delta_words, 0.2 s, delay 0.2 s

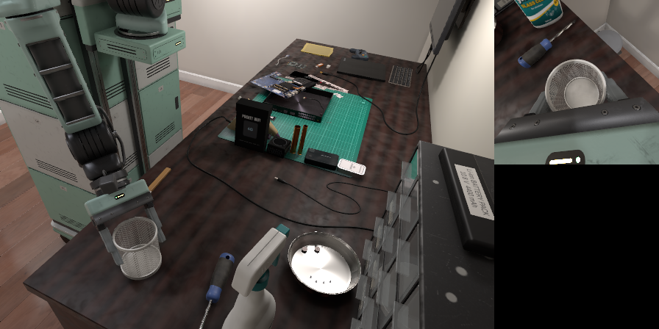R -172 525 388, 45 72 -53, -76 0 -65, 77. Camera 590, 5 62 79, 100 -7 0

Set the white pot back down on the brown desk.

R left 1 down 1 away 1 open 33
